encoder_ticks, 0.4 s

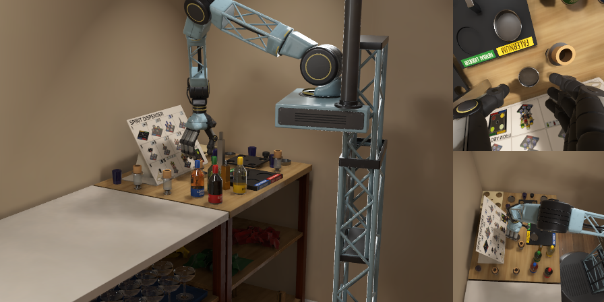R joints 4 63 -35 101 -123 -37 51, 628 -322 110, -2 1 -100, 57 82 0, 76, tips 0 -51 176, 30 48 178, 0 49 178, -30 49 178. Torso joints 708. Base. Camera -310 2367 827, 28 -93 -24, -96 -29 1
2090,2760,1653,3201,654,1627,2634,76,0,-51,176,30,48,178,0,49,178,-30,49,178,708,0,0,2048

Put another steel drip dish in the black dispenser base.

2098,2817,1669,3175,715,1655,2684,76,0,-51,176,30,48,179,0,48,178,-30,48,179,708,0,0,2048
